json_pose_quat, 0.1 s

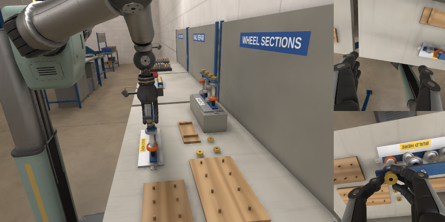R 383 -174 174, 1 -1 -100, 17 99 0, 23, tips 0 -18 144, 23 11 144, 0 23 147, -23 12 144. L 424 330 302, 1 0 -100, 0 -100 0, 126, tips 0 76 145, 23 -74 147, 0 -74 147, -23 -74 147. Base. Camera 333 -915 488, 15 93 -35, 98 -17 -5
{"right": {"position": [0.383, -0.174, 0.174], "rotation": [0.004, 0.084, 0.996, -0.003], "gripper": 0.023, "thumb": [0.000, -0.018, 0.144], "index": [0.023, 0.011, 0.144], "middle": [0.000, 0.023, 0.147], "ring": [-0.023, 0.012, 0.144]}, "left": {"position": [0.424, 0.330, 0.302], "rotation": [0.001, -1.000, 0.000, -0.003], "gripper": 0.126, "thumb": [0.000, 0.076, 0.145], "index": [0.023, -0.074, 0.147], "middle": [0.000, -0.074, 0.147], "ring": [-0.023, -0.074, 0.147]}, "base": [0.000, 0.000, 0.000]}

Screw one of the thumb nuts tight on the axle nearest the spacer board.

{"right": {"position": [0.383, -0.173, 0.174], "rotation": [0.006, 0.322, 0.947, 0.001], "gripper": 0.009, "thumb": [0.000, -0.013, 0.142], "index": [0.023, 0.014, 0.145], "middle": [0.000, 0.013, 0.144], "ring": [-0.023, 0.015, 0.145]}, "left": {"position": [0.425, 0.331, 0.301]}, "base": [0.000, 0.000, 0.001]}
